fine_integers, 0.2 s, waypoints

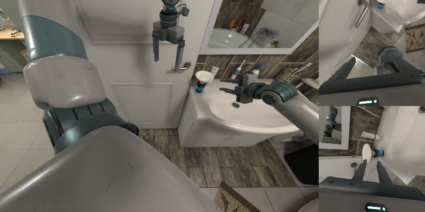R 701 121 1057, 43 72 -55, -29 -47 -84, 40. L 486 379 1173, 0 0 -100, 0 -100 0, 128. Camera 106 53 1478, 43 42 -80, 70 -71 0
70118,12142,105661,-20856,5814,-3033,3956,48560,37929,117317,31406,17,-20,12800

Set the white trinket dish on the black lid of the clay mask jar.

done
